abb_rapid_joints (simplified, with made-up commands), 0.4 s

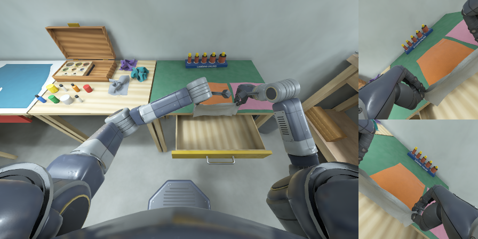R joints 66 50 -63 104 44 -77 10, 528 -301 936, 11 1 -99, 99 11 11, 0, tips 15 30 123, 22 44 124, 6 42 123, -10 43 56, -22 42 51. L joints -4 62 -64 84 17 -92 63, 527 -95 937, 10 -1 -99, -99 10 -10, 0, tips 16 -36 123, 24 -46 124, 5 -39 121, -10 -43 56, -22 -42 51. Torso joints 550. Base. Head 0 56. Camera 105 -2 1399, 56 0 -83, 0 -100 0
T_ROB_R: MoveAbsJ [65.8,50.2,-62.9,104.3,43.5,-77.3,10.4], v10, fine, tool0;
T_ROB_R: g_MoveTo 0.0;
T_ROB_R: Set_thumb [15.4,30.2,123.4];
T_ROB_R: Set_index [21.8,44.2,123.5];
T_ROB_R: Set_middle [5.8,41.7,123.0];
T_ROB_R: Set_ring [-10.1,42.8,55.6];
T_ROB_R: Set_little [-21.9,41.7,51.1];
T_ROB_L: MoveAbsJ [-4.0,61.8,-64.2,84.4,17.4,-91.6,62.6], v10, fine, tool0;
T_ROB_L: g_MoveTo 0.0;
T_ROB_L: Set_thumb [15.9,-35.9,122.7];
T_ROB_L: Set_index [24.0,-45.6,124.1];
T_ROB_L: Set_middle [5.2,-38.7,121.1];
T_ROB_L: Set_ring [-10.1,-42.6,55.9];
T_ROB_L: Set_little [-21.9,-41.7,50.8];
Set_torso [550.1];
Set_base [0.0,0.0,0.0];
Set_head [-0.1,56.0];

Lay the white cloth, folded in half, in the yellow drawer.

T_ROB_R: MoveAbsJ [71.1,43.2,-67.3,101.0,40.6,-70.4,3.5], v150, fine, tool0;
T_ROB_R: Set_thumb [18.0,54.8,113.8];
T_ROB_R: Set_index [18.7,33.8,118.1];
T_ROB_R: Set_middle [4.1,33.6,117.8];
T_ROB_R: Set_ring [-10.6,42.5,55.9];
T_ROB_R: Set_little [-21.1,40.9,51.8];
T_ROB_L: MoveAbsJ [-6.3,57.1,-67.0,79.6,12.8,-85.5,65.9], v150, fine, tool0;
T_ROB_L: Set_thumb [18.0,-56.8,113.5];
T_ROB_L: Set_index [18.7,-34.1,118.2];
T_ROB_L: Set_middle [4.7,-34.4,118.2];
T_ROB_L: Set_ring [-10.6,-42.1,56.4];
T_ROB_L: Set_little [-21.5,-41.7,51.0];
Set_base [-0.2,0.1,0.0];
Set_head [0.0,56.0];
